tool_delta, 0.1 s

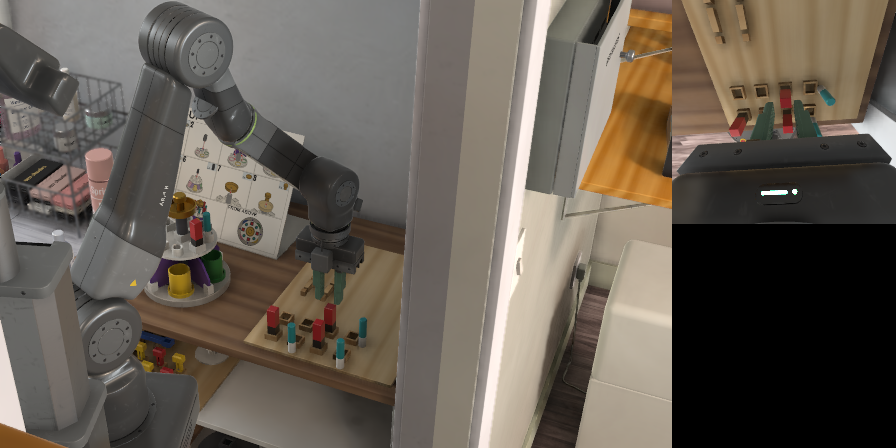R 1 1028 1352, 0 100 0, 92 0 -40, 25. Base. Camera 1126, 1 55 84, 100 -1 0

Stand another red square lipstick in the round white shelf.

R499503509500500502500
